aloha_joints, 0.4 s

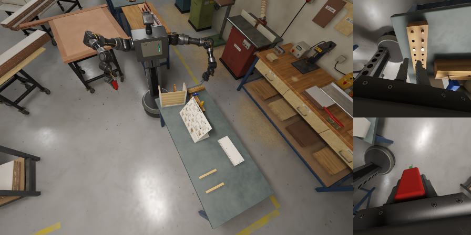R joints 144 41 -141 95 -77 36 -96, 506 -425 507, 0 0 -100, 72 -69 0, 42. L joints 83 75 -118 84 -57 22 -2, 367 557 143, -7 -33 -94, 98 -19 -1, 19. Torso joints 871. Base. Camera 1526 -146 1575, -45 16 -88, 26 96 4
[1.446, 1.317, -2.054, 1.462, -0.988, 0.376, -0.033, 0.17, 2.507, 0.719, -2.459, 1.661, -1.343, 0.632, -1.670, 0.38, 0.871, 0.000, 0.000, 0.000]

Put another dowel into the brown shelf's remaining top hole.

[1.331, 1.264, -2.094, 1.276, -0.894, 0.469, -0.168, 0.17, 2.510, 0.720, -2.459, 1.662, -1.345, 0.633, -1.671, 0.29, 0.871, 0.000, 0.000, 0.000]
